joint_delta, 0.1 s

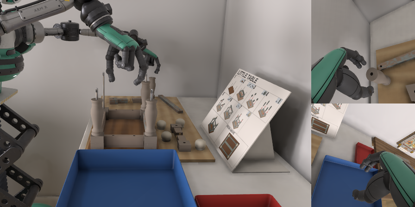R joints 99 78 -69 99 69 -83 39, 535 -437 307, 0 -1 -100, 94 -35 0, 54, tips 15 12 125, 24 81 125, 6 81 126, -10 40 66, -21 39 60. L joints 100 52 -95 55 74 -55 33, 684 474 166, 0 0 -100, -92 -39 0, 54, tips 15 -12 125, 23 -81 126, 6 -81 126, -10 -40 66, -22 -39 60. Torso joints 232. Base. Camera 533 -1205 459, 11 96 -27, 99 -10 4

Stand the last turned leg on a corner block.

R500500500500500500500501t500500500m499500500r500500500l500500500 L496494501493500504499499t500500500i500500500m499499500r500501500l501500500 B500500500
